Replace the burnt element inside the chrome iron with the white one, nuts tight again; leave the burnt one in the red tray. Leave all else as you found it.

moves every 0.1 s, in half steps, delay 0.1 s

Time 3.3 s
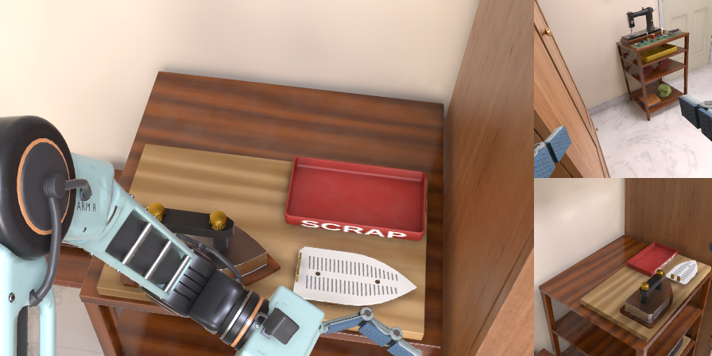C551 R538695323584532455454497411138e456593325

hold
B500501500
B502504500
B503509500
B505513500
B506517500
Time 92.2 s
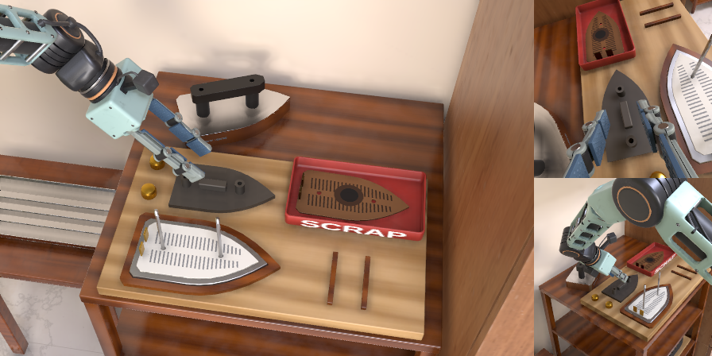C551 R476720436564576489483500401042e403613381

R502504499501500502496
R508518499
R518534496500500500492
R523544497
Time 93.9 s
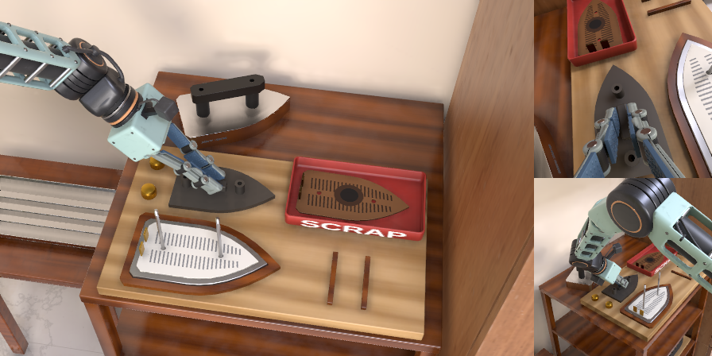C551 R482732435564576489483501401014e406620385

hold
R500472500
R499440498
R499408494
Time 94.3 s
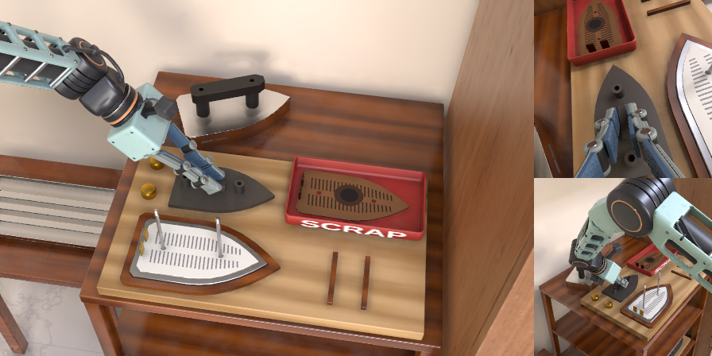C551 R482730435564576489483500401013e406619385

R496394486
R491394475
R488404462
R486426447
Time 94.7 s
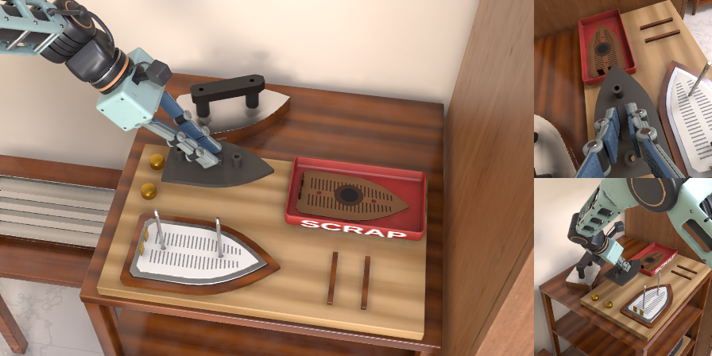C551 R481710432564576490483501401013e406605375

R484448439
R488470448
R491484465
R496494482
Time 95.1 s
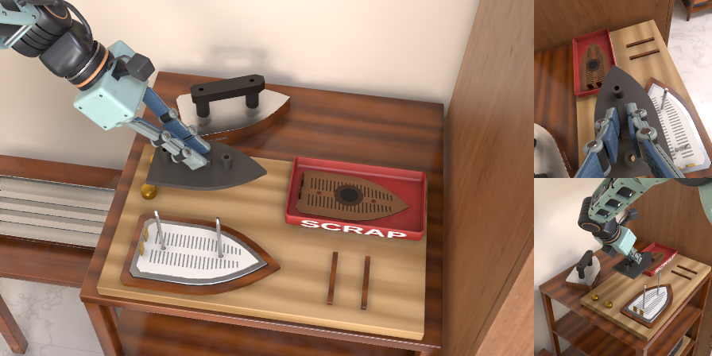C551 R478698419564576490483501401013e403593361

hold
hold
hold
hold
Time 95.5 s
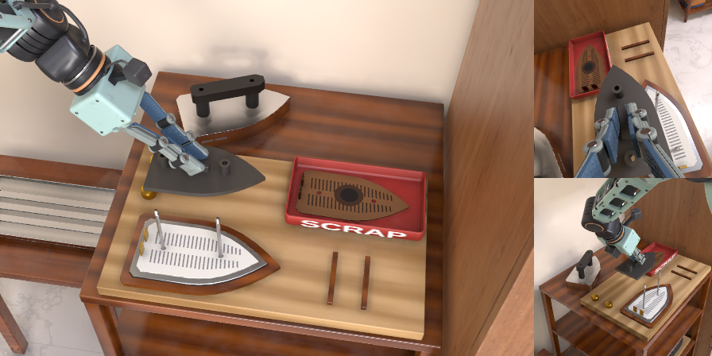C551 R478698418564576489483501401013e403593361

R493496475
R491496449e484480470
R489498435e486476463
R488502438
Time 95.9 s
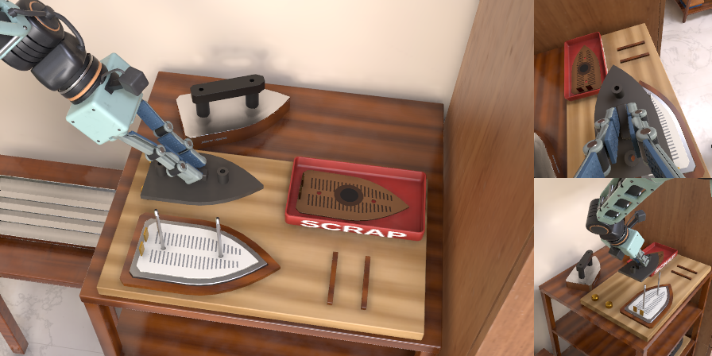C551 R477698413564576490483501401013e402590358

R491510456
R495514478
R497516493
R499516498499500498500
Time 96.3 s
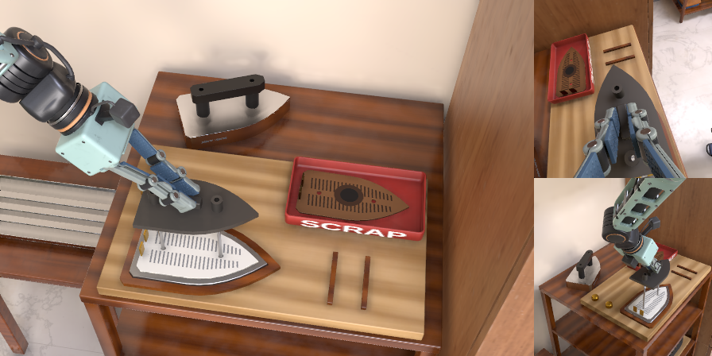C551 R475700403564576490483501401013e401588353

R497516499
R497514499
hold
R500500500
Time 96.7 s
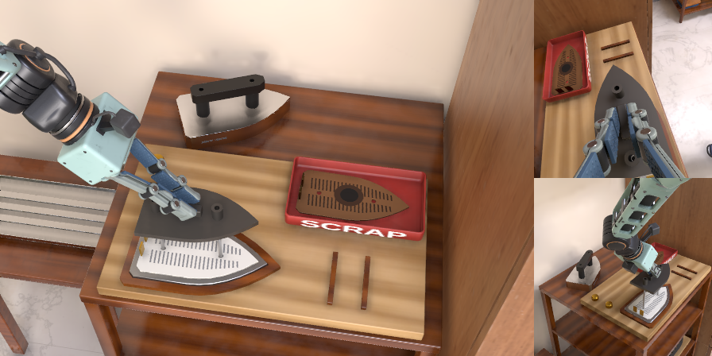C551 R475705403564576489483501401013e400589356

hold
hold
R497522499
R497548499
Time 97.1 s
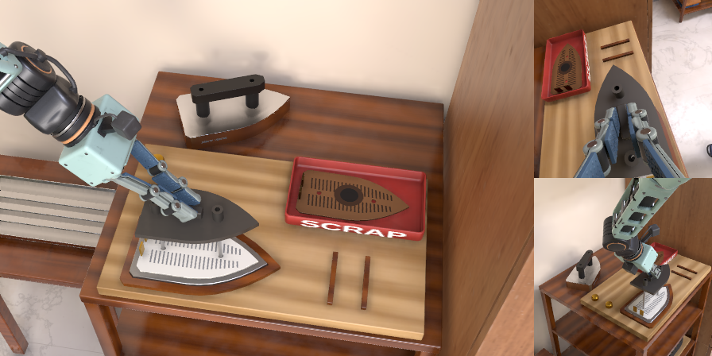C551 R475705403564576490483501401013e400590356

R500564500
R498566501
R497566499
R497558499
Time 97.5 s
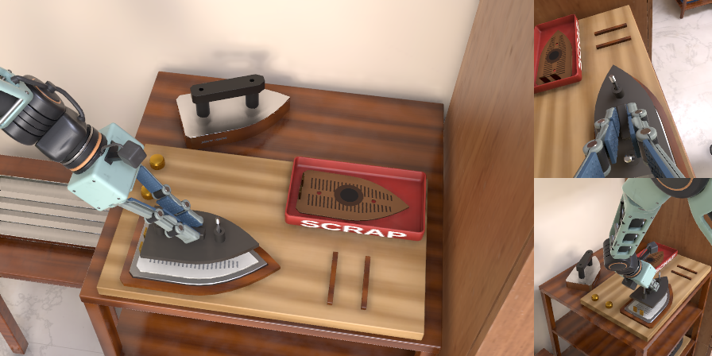C551 R475720403565576489483501401013e398597366

R499540498
R500522500501500502519
R500508500
R497502499500500500500
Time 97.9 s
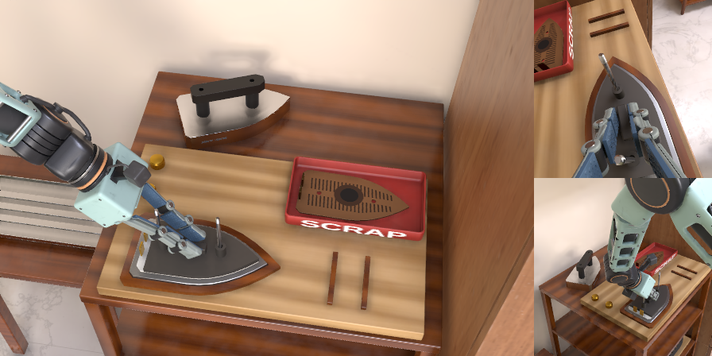C551 R475728403564576490483501401022e397603372

hold
hold
hold
R490482502
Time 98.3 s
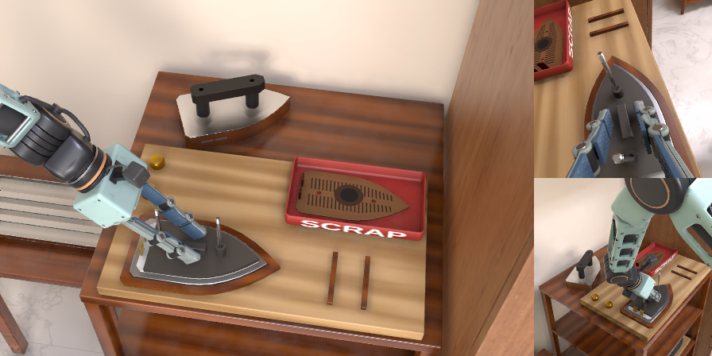C551 R475728403564576489483501401033e397603373

R482464504
R484456503500498500500
R488452503500496500504
R490432507500494500500
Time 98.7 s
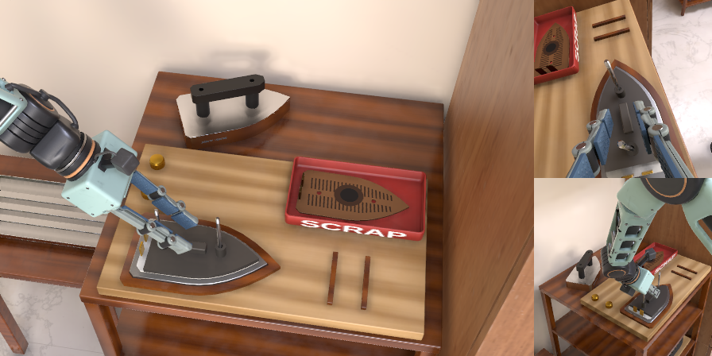C551 R472721403565576490484501401033e397599368

R489412514500490500507
R491404524499488498500
R493408534499490498500
R496424550499490498500
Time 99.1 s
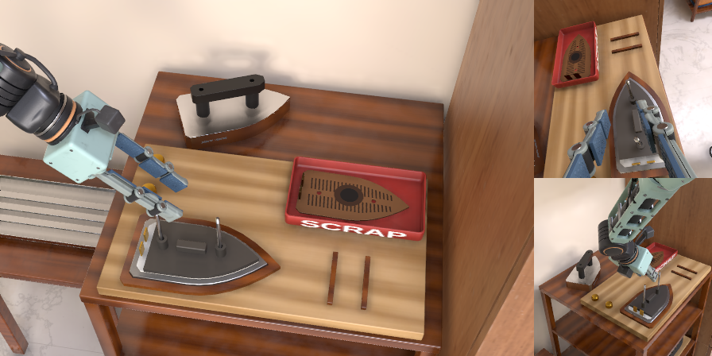C551 R469700408565576496493501400040e399587352

R500444565499490498505e498500501
R507472580499490498500
R510492592499490498503
R513506599501490497500
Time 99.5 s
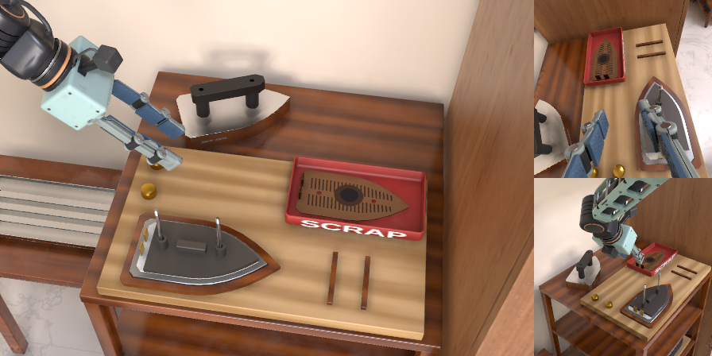C551 R470692422566575500499501400047e399588353

R512514602501488497503
R513520604502486499500
R513524604502486499504
R512528602501488497500
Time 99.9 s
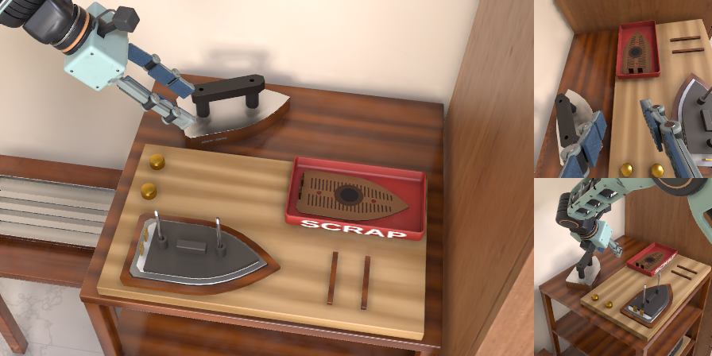C551 R473695445566575505508500400053e402598367

R513532599503488497500
R516538596503486497503
R518544590503486497505
R519550579503488497500
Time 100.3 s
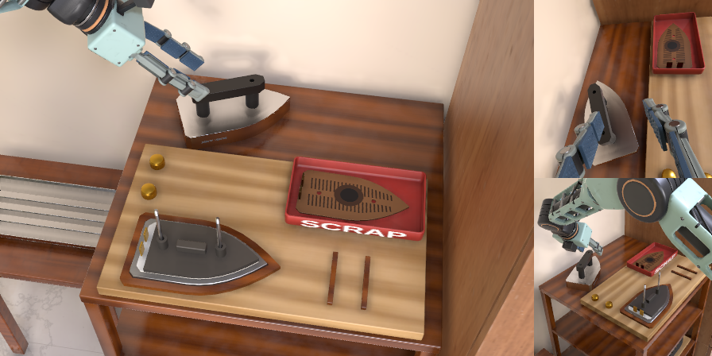C551 R476702466567573511516500401060e406612380

R525550561503490497500
R523542538502492499500
R517532519502494499500
R509514505
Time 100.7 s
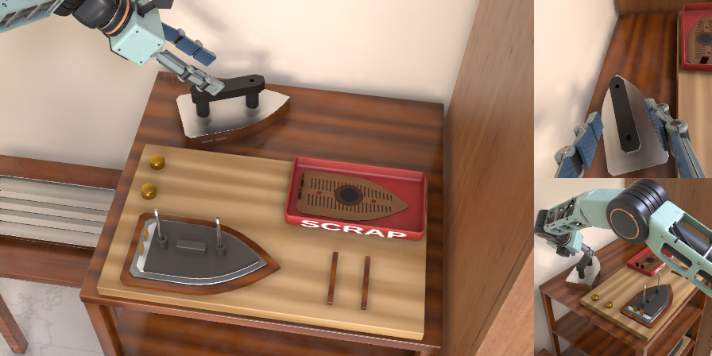C551 R481712477567573515522500402061e411627389

R503504501
hold
hold
R508518503500498500497
R518536505500498500493
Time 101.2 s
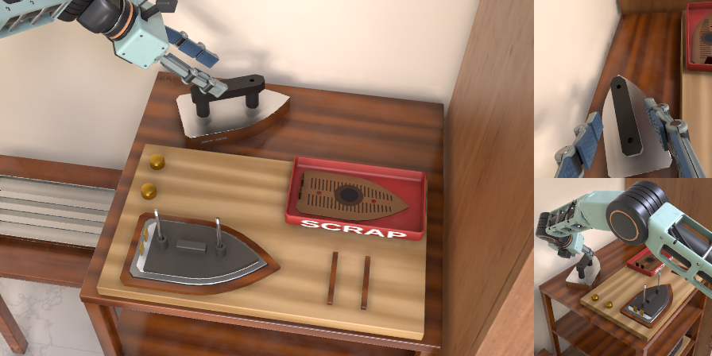C551 R482713478568572516523500403061e412629390

R525546507
R525542507
R519532503
R512522501
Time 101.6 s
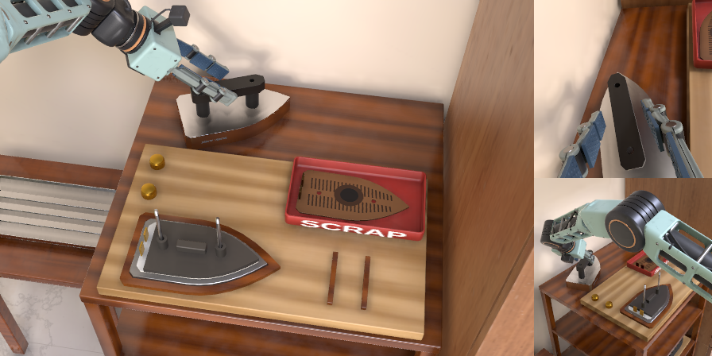C551 R486721479567572516523500403054e414634392

hold
hold
R500500500500500500460
hold
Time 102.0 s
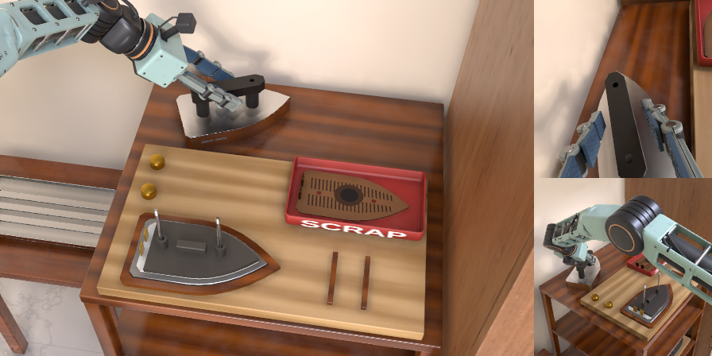C551 R488724479568572516523500403054e415637392

hold
hold
hold
hold
hold
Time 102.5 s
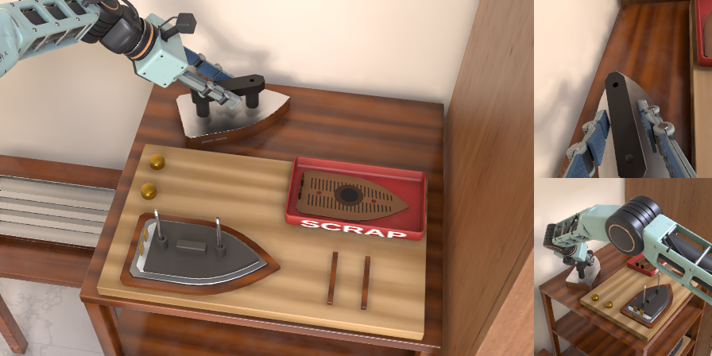C551 R488724479567572516523500403035e415637392

hold
hold
hold
hold
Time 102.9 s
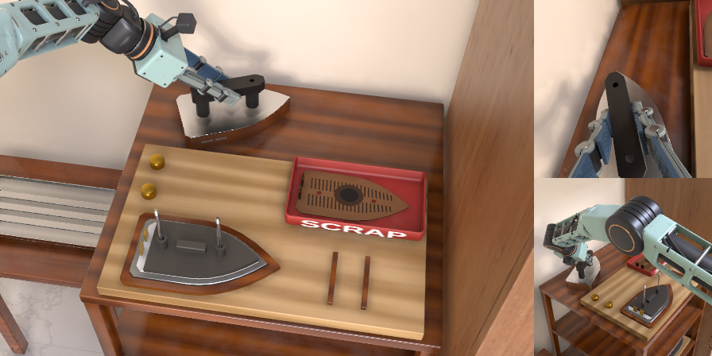C551 R488724479567572516523500403027e415637392

hold
R499476498500502500500
R499450492501504502500
R495428469501510502500
R493424444500514500500
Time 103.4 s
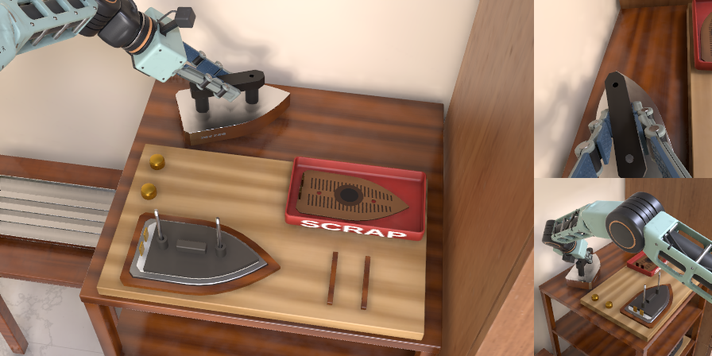C551 R488720478567572515522500402027e415633391

R487430427500516500500e469422464
R484436415498518501500
R486442408498518501500
R487446405497518499500
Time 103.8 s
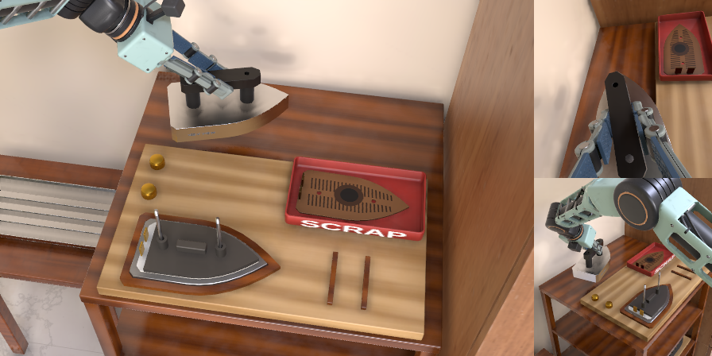C551 R485705464568573509511501401027e410617383

R484450404497518499500
R483452402498520501500
R485454402500520500500
R487456405499518498500
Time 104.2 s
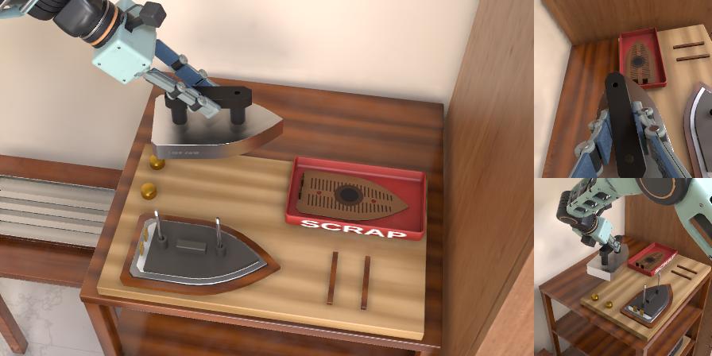C551 R482694443568573499498501400027e405602371

R485462411497516499500
R487470421497514499500
R491480440497512499500
R494488461499508498500
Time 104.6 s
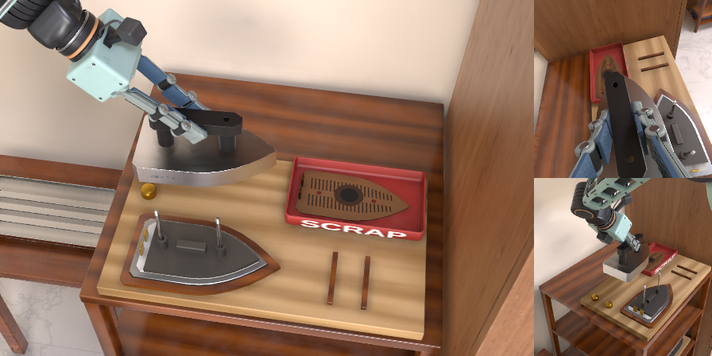C551 R479686423568573492487501401027e402591359

R496496482
hold
R500498500498502501500
R500498500
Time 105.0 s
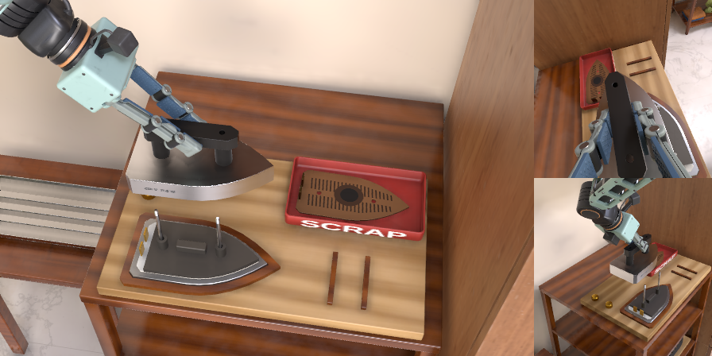C551 R478685418568572489484501401027e402589356

hold
R500500496
R496500476
R491500456
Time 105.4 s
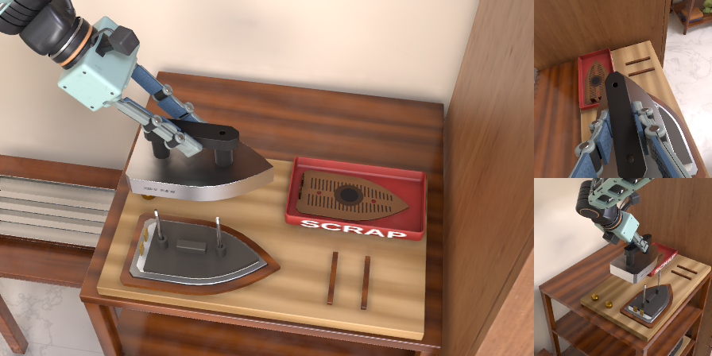C551 R478685418568572488483500401027e402589356

R489508441
R489520439500500500500
R492534453
R494540472e487506510
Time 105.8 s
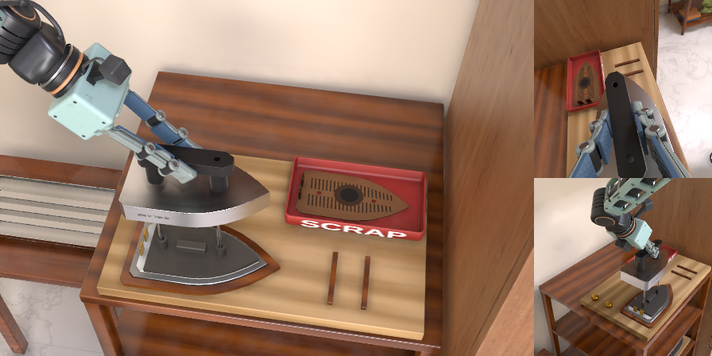C551 R476688406568572489484501401027e401585349

R498538490e487512521
R498528496
R499520498
R498518501
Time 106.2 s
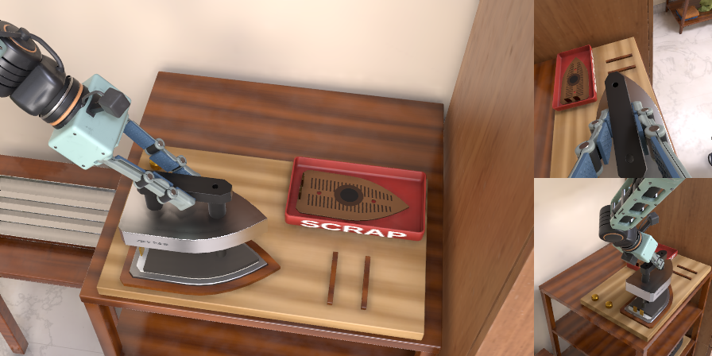C551 R475696403568572488483500401027e399587352

R498516501
R500514500
R499508498
hold
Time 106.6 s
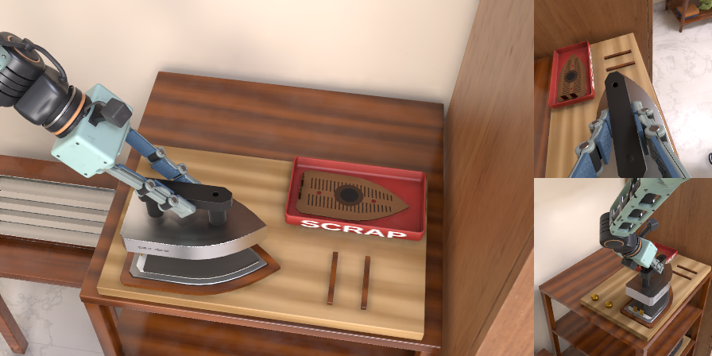C551 R475700403568572488483500401027e399588354

R500498500
hold
hold
hold
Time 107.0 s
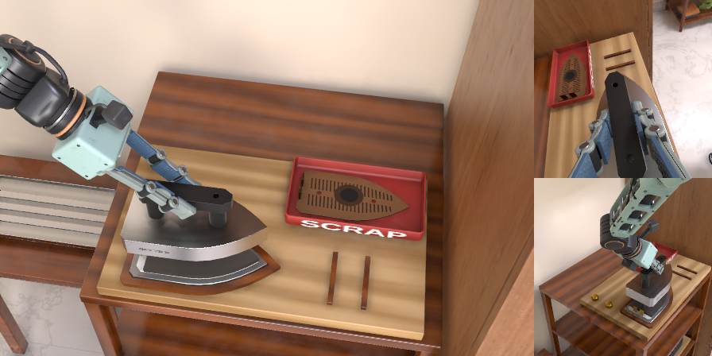C551 R475700403568572489483500401027e399589354

R498518501
R498538501
R500550500
R500552500
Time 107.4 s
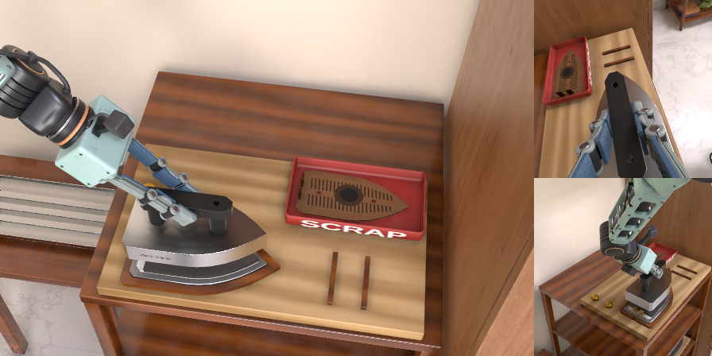C551 R475706403568572488483500401027e398591358

R499548498
R499540498
R500524500
R500514500500500500525
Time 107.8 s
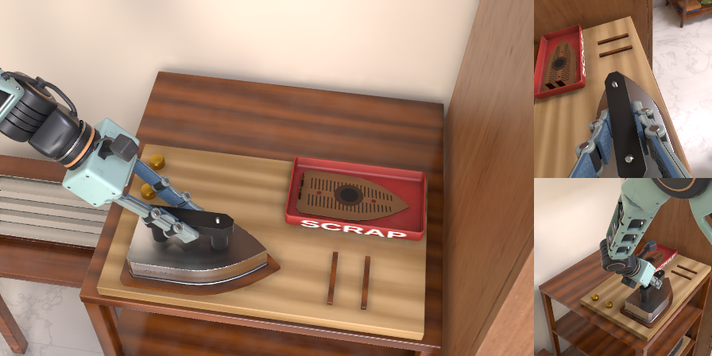C551 R475716403568572488483500401027e396597366

hold
hold
hold
hold
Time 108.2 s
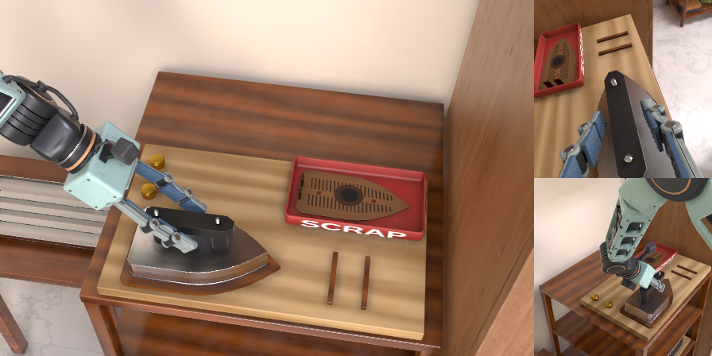C551 R475717403568572488483500401052e396597366

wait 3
R490480502
R477460503501498502500
R473450508498494510500
R475450513495492519497
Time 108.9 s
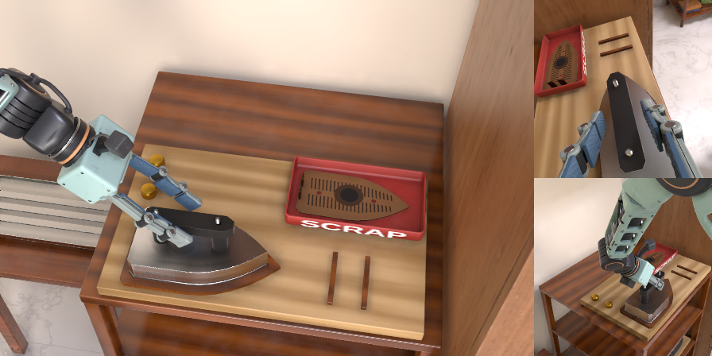C551 R473712403568572489484500401052e396594362

R475456527495490528500
R468464542495488533500
R467480560496486535500
R469502568497484534500
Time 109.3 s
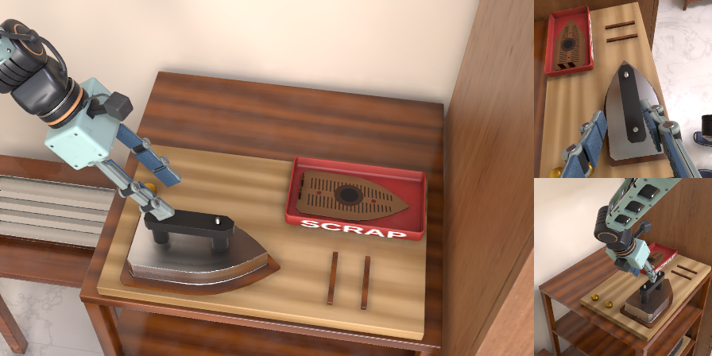C551 R467703409554584491492495400049e404587353

R473520569497482534500
R474532566497482534500
R478542560501484532497
R481552552504484533500
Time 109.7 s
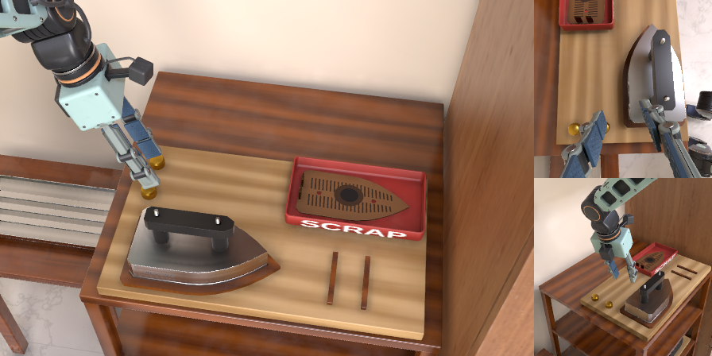C551 R460705423532595494506492401049e413591358

R487562541504482533500
R491566528503482531500
R493556514505486526500
R497540503504492518500
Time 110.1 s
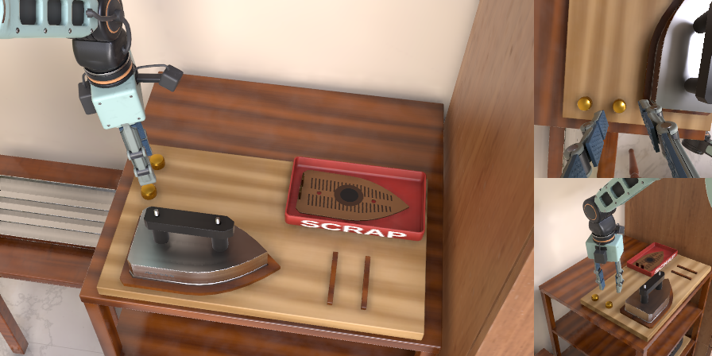C551 R457718433509600498521496402046e426600366

R500522500502496510500
hold
hold
hold
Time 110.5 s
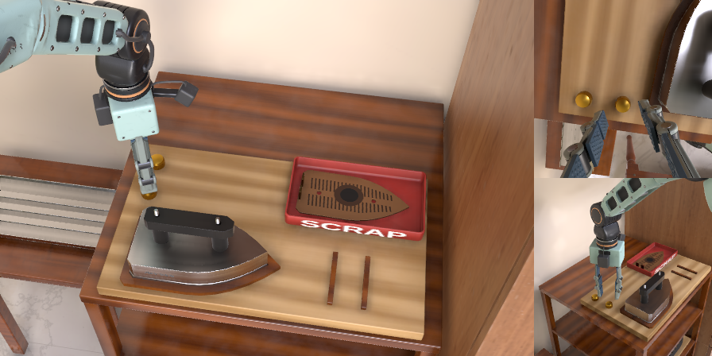C551 R457723433500600500525500403046e432603367

R498518501500500500496e495506509
R498536501500500500494
R500546500
R502540499
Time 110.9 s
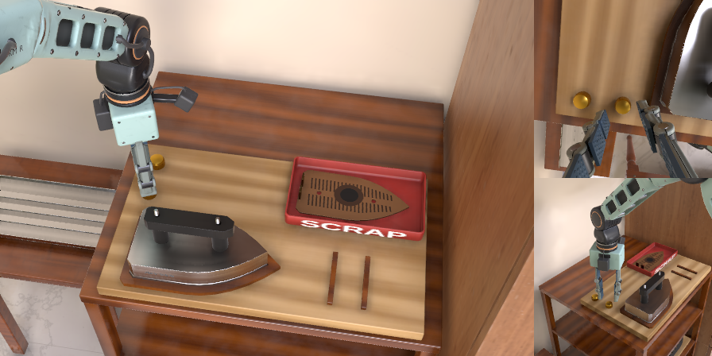C551 R456727433500600500525500403040e432604369

R500530500
R500520500502500499500
hold
hold
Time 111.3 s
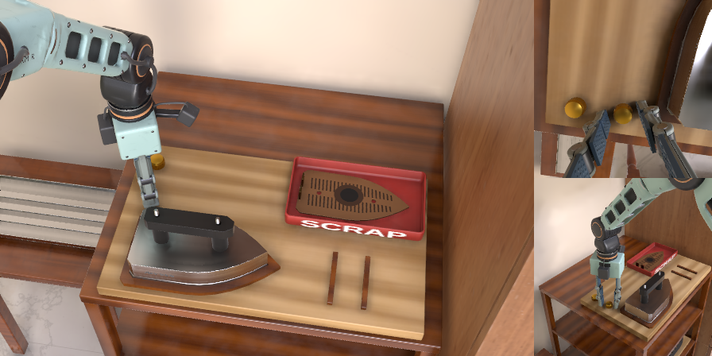C551 R457735433500600500525500403040e433607371

R500500500
R500500500500500500473
hold
R500500500
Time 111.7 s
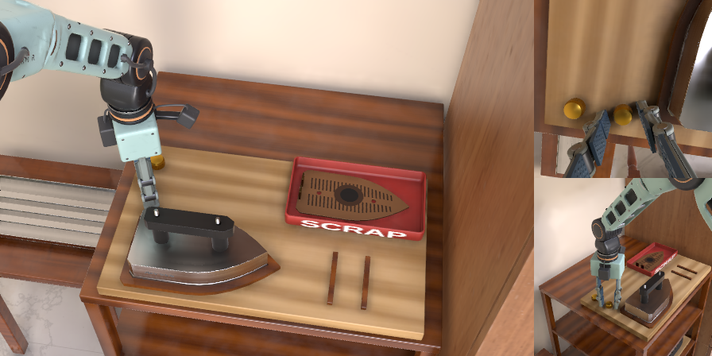C551 R457734433501600501525500403039e433607371

hold
hold
hold
hold
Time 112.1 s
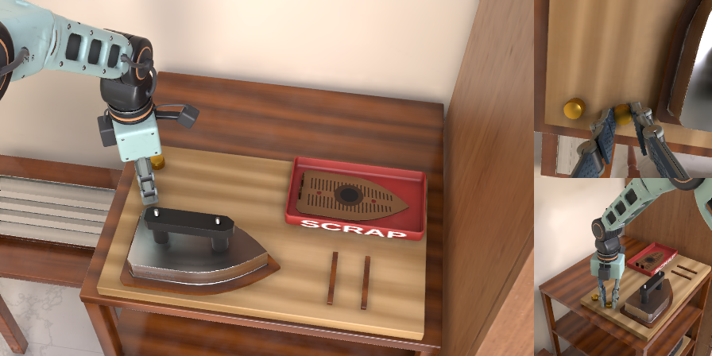C551 R457734433501600501525500403024e433607371

hold
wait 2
R500476500500498500500
R501450497500494500500
R503430488500484500500
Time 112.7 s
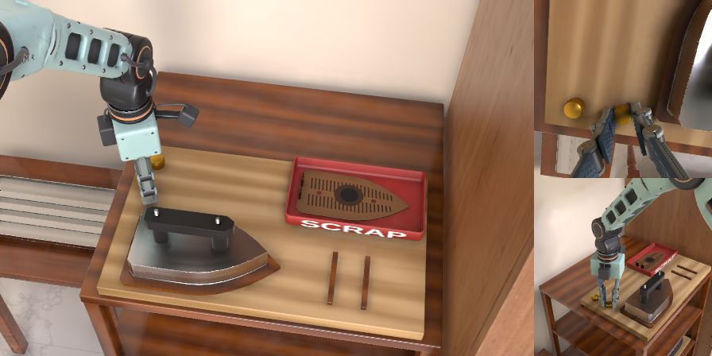C551 R457733433501600501526500403024e433606370

R507426475498472501500
R511426465498468501500
R513430455500468500500
R514434448500466500500
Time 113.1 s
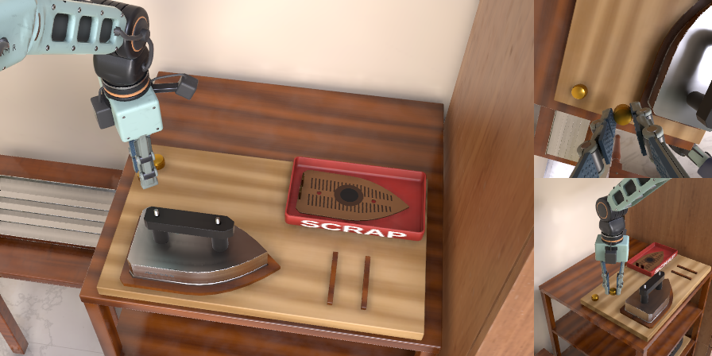C551 R458717428501600501542500409024e432597361

R517436444498466501500
R518438442498466501500
R516442443498468501500
R516450447498470501500
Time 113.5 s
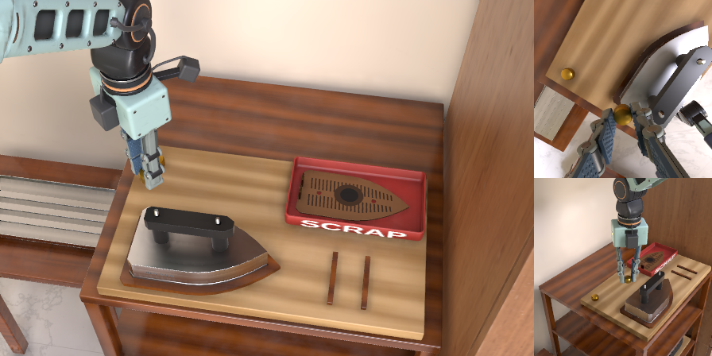C551 R461703416501600501564500424024e431588346

R513458451498474501500
R512476462498482501500
R507492475499488498500
R504500489
